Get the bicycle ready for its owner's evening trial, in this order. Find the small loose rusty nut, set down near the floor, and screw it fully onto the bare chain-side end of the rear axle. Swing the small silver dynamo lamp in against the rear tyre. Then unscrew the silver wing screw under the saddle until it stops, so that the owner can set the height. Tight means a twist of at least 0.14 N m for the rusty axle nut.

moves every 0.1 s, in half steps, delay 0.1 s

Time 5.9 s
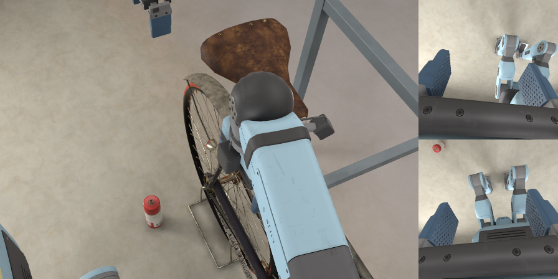C556 R520657333500600500542500409094e539627236 L477656422500600500542500409094e380630439

hold
L500502500
R500498500e498504499 L500506500e500506500
Re496508501 L500512500e500512500
Re496510501 L500518500e500518500
Re493512502 L500522500e500524500
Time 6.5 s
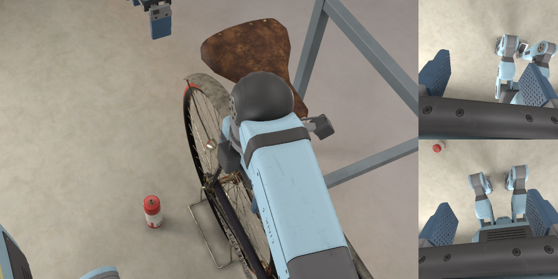C556 R520657333500600500542500409094e539628236 L477658422500600500542500409094e380631439

Re493516502 L500528500e500530500
Re491518503 L500532500e500532500
Re491520503 L500536500e500536500
Re490522505 L500538500e500538500
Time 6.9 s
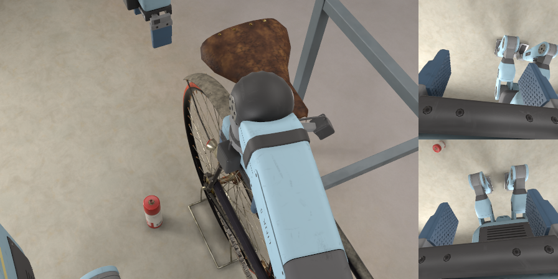C556 R520657333500600500542500409094e537631237 L477664422500600500542500409094e380637439

Re488522505 L499540502e500540500
Re488522505 L499542502e500542500
Re488524505 L500542500e500542500
Re488524505 L500540500e500540500
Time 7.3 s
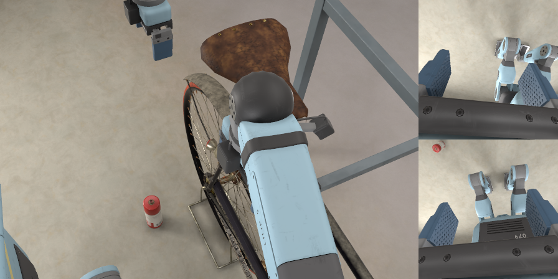C556 R520657333500600500542500409094e535636238 L477673423500600500542500409094e380646439

Re487524506 L500538500e500538500
Re487524506 L500536500e500538500
Re487522506 L500534500e500536500
Re490518505 L500530500e500530500
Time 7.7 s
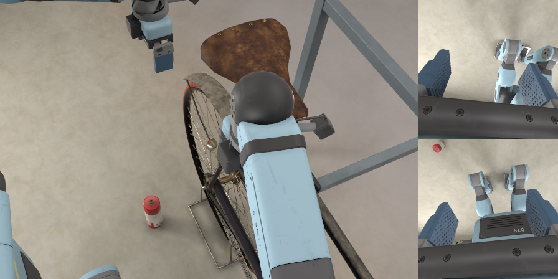C556 R520657333500600500542500409094e532642239 L477681422500600500542500409094e380655439

R500500500e491514503 L500524500e500524500
R500502500e493512502 L501518498e500520500
Re495510503 L500514500e500514500
R500502500 L500510500e500508500
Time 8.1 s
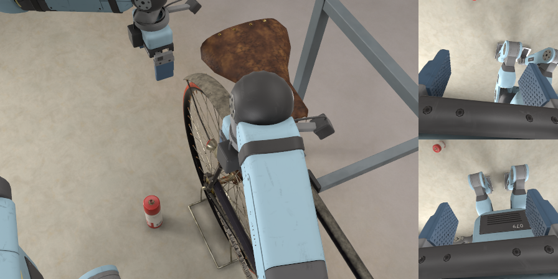C556 R520657333500600500542500409094e530645240 L477687422500600500542500409094e380661439

hold
hold
L497514501500500500497
L497532503500500500494
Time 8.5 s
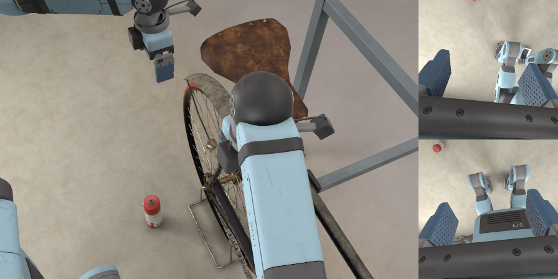C556 R520657333500600500542500409094e530646240 L477688422500600500542500409094e380662439

L494558506
L491578508500500500497
L488594511
L488602511500500500497
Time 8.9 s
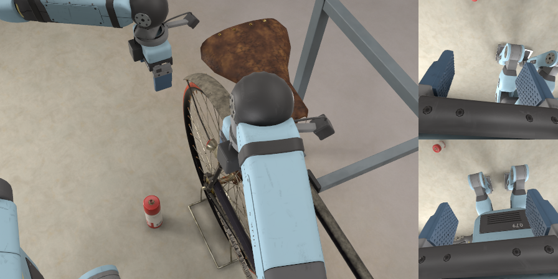C556 R520657333500600500542500409094e530646240 L475700424500600500542500409085e378668442

L486606510e484560518
L486606510500500500497e484568518
L486608510e483562513
L486608510500500500497e484556510
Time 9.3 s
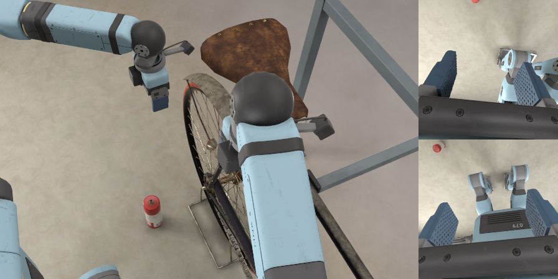C556 R520657333500600500542500409094e530646240 L473723426500600500542500409079e375681446

L486606510e489552507
L488604511500500500497e490540505
L488606511e492536504
L486606510e491534503
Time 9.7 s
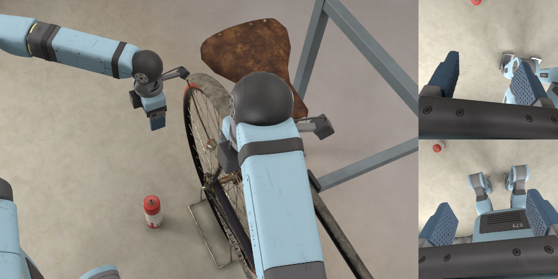C556 R520657333500600500542500409094e530646240 L470747428499600500542500409073e372692447

L486606510
L488604511500500500494
L488604511
L486606510
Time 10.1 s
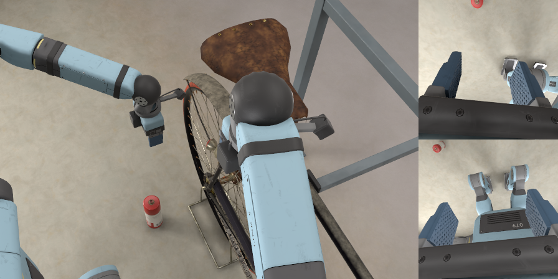C556 R520657333500600500542500409094e530646240 L467770431499600500542500409067e372698448

L486606510501500498500
L486606510501500498495e515534505
L486606510
L486606510500500500497
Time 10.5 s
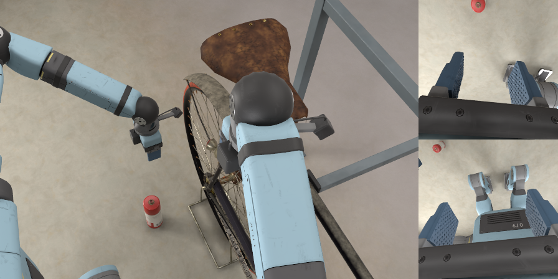C556 R520657333500600500542500409094e530646240 L464794433500600500542500409062e375705449

L488604511
L488604511500500500497
L488604511e523548499
L486606510501500498497e524552497
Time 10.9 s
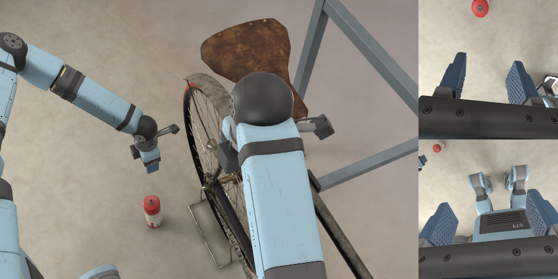C556 R520657333500600500542500409094e530646240 L461818435499600500542500409056e382711449

L486606510e535544496
L488604511500500500497e542544494
L486604510e545548491
L486606510500500500497e543550489
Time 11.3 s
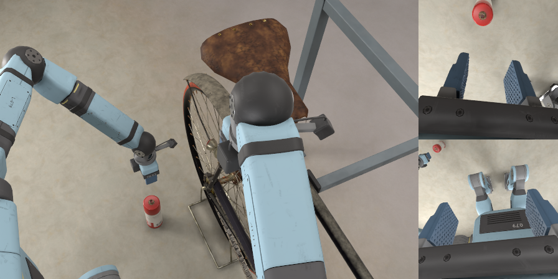C556 R520657333500600500542500409094e530646240 L458841438500600500542500409050e390722448

L486604510e545556485
L488604511e544562480
L491600510e539564477
L491594508e536564474
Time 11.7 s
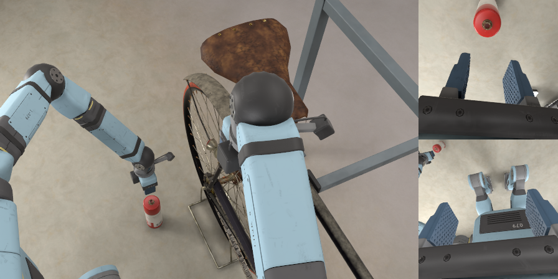C556 R520657333500600500542500409094e530646240 L455865440499600500542500409047e400735445

L494578504
L497564503
L497544501
L500526500
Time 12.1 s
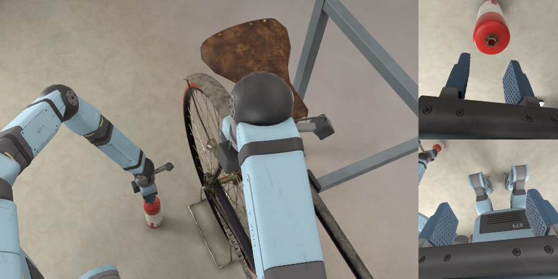C556 R520657333500600500542500409094e530646240 L454883441499600500542500409047e406748439

L500510500
hold
hold
L502502501500494500497
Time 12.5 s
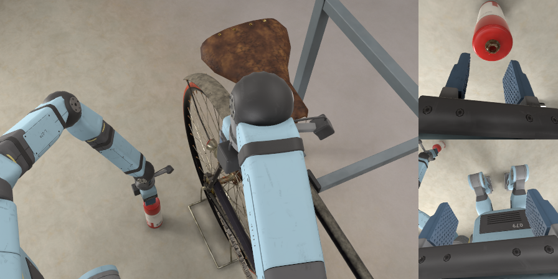C556 R520657333500600500542500409094e530646240 L454886441500600500542500409047e407751437

L502506501500488500495
L504510499500480500500
L507514498500472500500
L507516498500468500500e514514490
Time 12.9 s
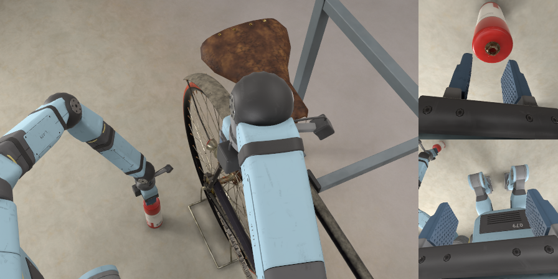C556 R520657333500600500542500409094e530646240 L454887441500600500550500413042e408753437

L506518500500466500500e514514490
L506518500501470498500
L504520499500476500500
L504520501500484500497
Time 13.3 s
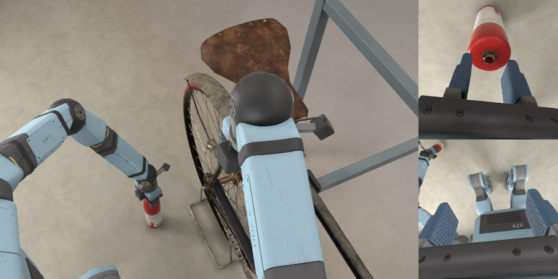C556 R520657333500600500542500409094e530646240 L456891441500600500569500428042e410756434

L503520499500492500500
L500516500
L500510500
L500506500
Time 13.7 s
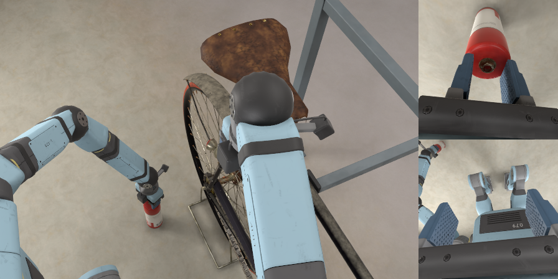C556 R520657333500600500542500409094e530646240 L456896441500600500575500434039e411760432

hold
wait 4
L500500500500500500461
hold
hold
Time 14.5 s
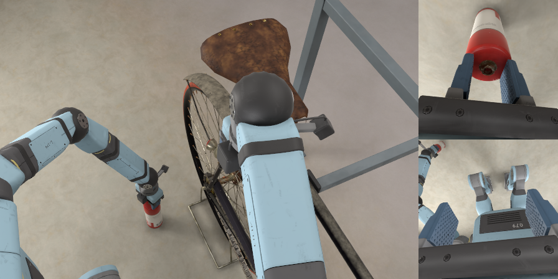C556 R520657333500600500542500409094e530646240 L456896441500600500575500433039e411761431

hold
hold
hold
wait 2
L500490500
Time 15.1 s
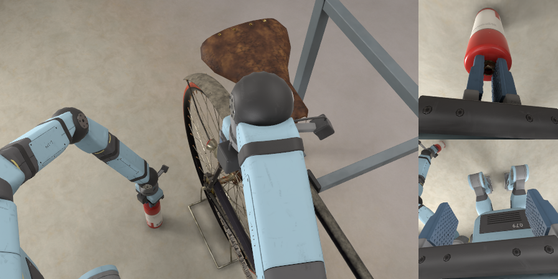C556 R520657333500600500542500409094e530646240 L456896441500600500575500433015e411761431

L500480500
L502470501503502497500
L506464500508504496500
L514464496513508492500
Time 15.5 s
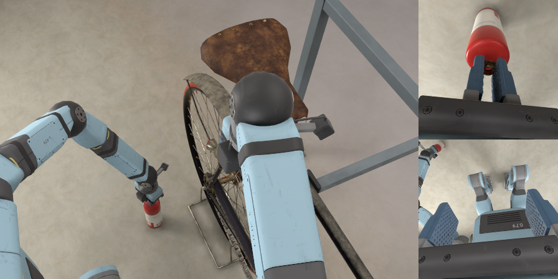C556 R520657333500600500542500409094e530646240 L457891441502600502574500433015e410757434

L516466495519512487500e486474517
L521470494524514485500e477486512
L525474493526516483500e475498507
L528476492526518483500
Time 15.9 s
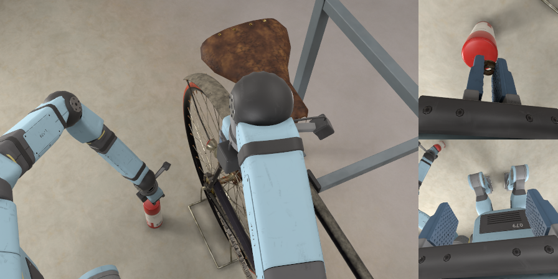C556 R520657333500600500542500409094e530646240 L461884439512598516568504426015e408751437

L527474494527518481500
L527472494527518481500
L528472492529518482500
L527474494529518482500
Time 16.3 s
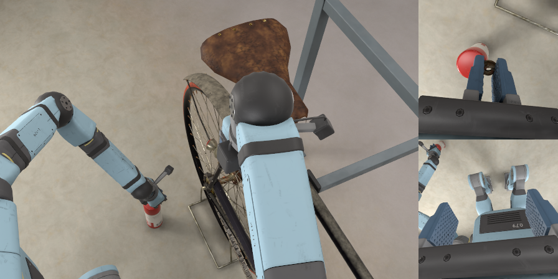C556 R520657333500600500542500409094e530646240 L467878438528590533558511419015e401753438

L525474493527518481500
L526472490527516481500
L526472490527516481500e496510494
L526472490527518481500
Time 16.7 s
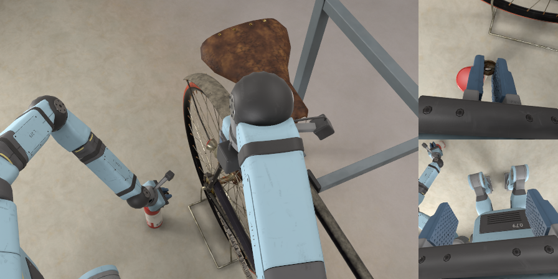C556 R520657333500600500542500409094e530646240 L472872436545577546550521416015e397756437

L526472491529518482500
L526472490529518482500
L527472488527518481500
L526470490526516483500
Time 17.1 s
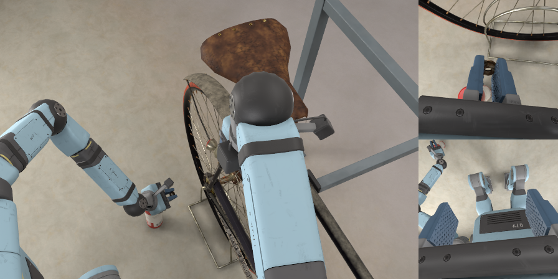C556 R520657333500600500542500409094e530646240 L478866433561559553542533415015e396758435

L525470489526516483500e510508495
L525472489527518481500e512508495
L525472487527518481500e511510493
L525472487526516483500e511510493
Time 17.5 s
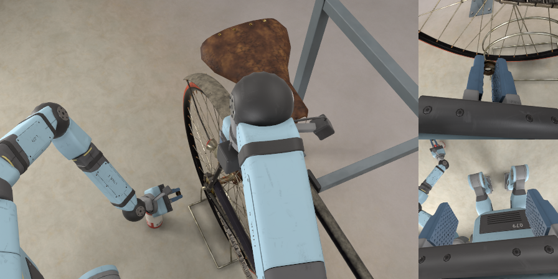C556 R520657333500600500542500409094e530646240 L484859431575539554536544418015e398760434

L525470489529516482500e513510494
L525470487529518482500
L524470485526518483500
L521472488524514485500
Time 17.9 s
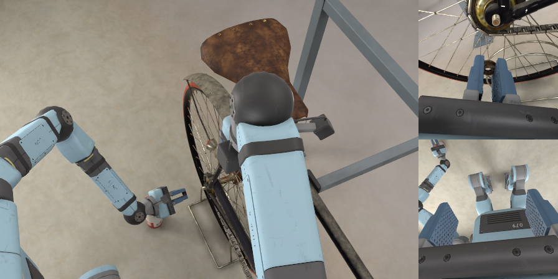C556 R520657333500600500542500409094e530646240 L489853428586517549532556424015e400762433

L518476489521512486500
L515484492516510488500
L510490495511508493500
hold
